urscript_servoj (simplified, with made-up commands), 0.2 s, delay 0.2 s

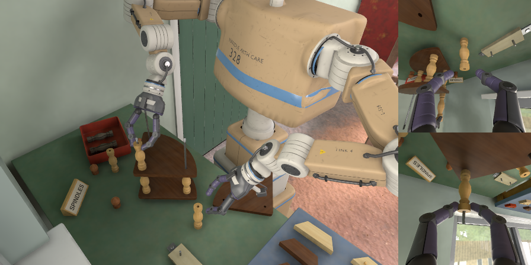R joints 101 10 -99 98 -59 -25 53, 496 1 241, 55 34 -76, -52 85 -1, 18, tips 0 -18 146, 0 17 146. L joints 82 61 -109 130 -30 -35 11, 393 213 132, 52 -37 -77, 58 81 0, 43, tips 0 30 146, 0 -29 147. Torso joints 511. Base. Camera 687 590 802, -42 -62 -66, -83 56 0
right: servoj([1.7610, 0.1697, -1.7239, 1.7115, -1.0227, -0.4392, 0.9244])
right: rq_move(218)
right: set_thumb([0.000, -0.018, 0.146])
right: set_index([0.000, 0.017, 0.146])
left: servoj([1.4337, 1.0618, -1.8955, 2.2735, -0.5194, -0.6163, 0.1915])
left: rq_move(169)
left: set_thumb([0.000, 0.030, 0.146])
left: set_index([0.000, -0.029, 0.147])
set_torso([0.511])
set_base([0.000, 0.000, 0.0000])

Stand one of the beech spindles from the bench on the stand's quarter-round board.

right: servoj([1.7605, 0.1707, -1.7238, 1.7122, -1.0228, -0.4384, 0.9238])
right: rq_move(214)
right: set_thumb([0.000, -0.020, 0.146])
right: set_index([0.000, 0.019, 0.146])
left: servoj([1.4334, 1.0617, -1.8955, 2.2726, -0.5190, -0.6155, 0.1910])
left: set_thumb([0.000, 0.029, 0.146])
set_base([0.000, 0.000, -0.0001])
